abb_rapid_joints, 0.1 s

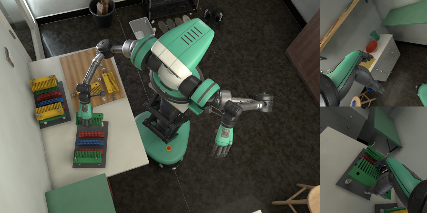R joints 19 59 -17 113 71 -67 -14, 457 -253 174, 0 0 -100, 75 67 0, 65, tips 16 7 124, 21 87 125, 4 87 125, -12 87 122, -27 84 109. L joints 93 129 -34 139 109 -98 44, 198 401 482, 1 0 -100, -87 -50 -1, 96, tips 15 12 123, 21 -106 124, 4 -106 125, -13 -107 122, -28 -104 102. Torso joints 333. Base. Camera 727 388 1766, -35 -22 -91, -65 75 7
T_ROB_R: MoveAbsJ [18.5,58.6,-16.6,112.9,71.1,-66.8,-13.8], vmax, fine, tool0;
T_ROB_R: g_MoveTo 65.1;
T_ROB_R: Set_thumb [15.6,7.1,124.4];
T_ROB_R: Set_index [21.4,87.2,125.4];
T_ROB_R: Set_middle [4.5,87.2,125.2];
T_ROB_R: Set_ring [-12.0,87.1,121.8];
T_ROB_R: Set_little [-26.6,84.4,108.9];
T_ROB_L: MoveAbsJ [92.6,129.4,-33.8,139.4,108.7,-97.6,44.2], vmax, fine, tool0;
T_ROB_L: g_MoveTo 96.0;
T_ROB_L: Set_thumb [15.1,12.0,123.1];
T_ROB_L: Set_index [21.1,-105.7,124.2];
T_ROB_L: Set_middle [4.0,-106.2,125.3];
T_ROB_L: Set_ring [-12.5,-106.9,121.5];
T_ROB_L: Set_little [-28.1,-104.4,102.2];
Set_torso [333.1];
Set_base [0.0,0.0,0.0];

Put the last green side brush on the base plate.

T_ROB_R: MoveAbsJ [18.3,58.5,-16.7,112.7,71.0,-66.2,-14.7], vmax, fine, tool0;
T_ROB_R: g_MoveTo 50.1;
T_ROB_R: Set_thumb [17.4,64.4,103.6];
T_ROB_R: Set_index [20.6,54.2,119.5];
T_ROB_R: Set_middle [4.4,67.9,121.9];
T_ROB_R: Set_ring [-11.3,78.7,121.0];
T_ROB_R: Set_little [-27.0,80.3,110.0];
Set_base [0.1,0.1,0.0];
